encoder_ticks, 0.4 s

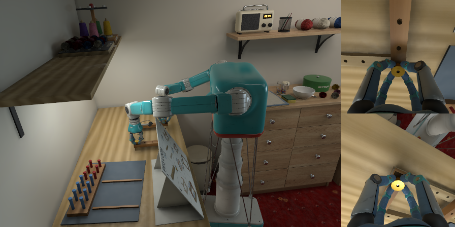R joints 51 36 -49 104 -116 102 163, 426 -161 52, -2 2 -100, 13 99 1, 21, tips 0 -16 122, 15 0 122, 0 18 123, -20 0 122. L joints 89 24 -96 59 -78 69 -162, 557 96 51, 1 -1 -100, -85 52 -1, 19, tips 0 16 123, 16 0 123, 0 -17 123, -16 0 122. Torso joints 440. Base. Camera 212 1232 792, 11 -89 -44, -99 -10 -5
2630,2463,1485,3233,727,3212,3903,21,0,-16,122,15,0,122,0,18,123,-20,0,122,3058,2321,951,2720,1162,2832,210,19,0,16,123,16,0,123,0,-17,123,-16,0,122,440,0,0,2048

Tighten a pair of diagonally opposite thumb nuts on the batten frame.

2634,2465,1482,3233,732,3211,3881,9,0,-17,122,16,0,122,0,19,123,-21,0,123,3060,2322,950,2720,1164,2833,232,13,0,17,123,17,0,123,0,-18,123,-18,0,122,440,0,0,2048
